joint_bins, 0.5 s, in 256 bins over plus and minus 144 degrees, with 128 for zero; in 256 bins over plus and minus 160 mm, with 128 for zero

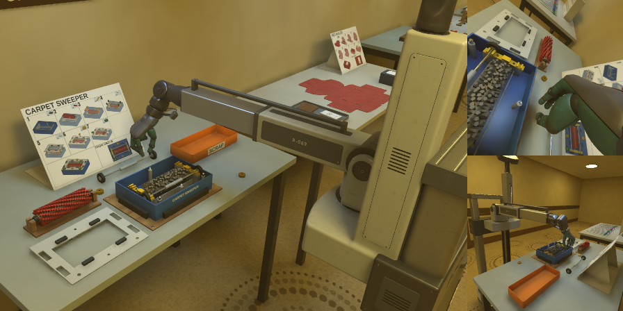R joints -4 89 274 27 -77 -72, 819 128 122, -2 -14 -99, 32 94 -14, 15, tips 15 33 122, 24 63 123, 7 63 123, -9 31 78, -18 32 70. Torso joints 710. Base. Camera -285 1101 912, 52 -71 -48, -78 -62 8

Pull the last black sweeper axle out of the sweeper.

126 128 118 125 115 99 44 128 128 128 128 128 128 128 128 128 128 128 128 128 128 128 128 128 128 128
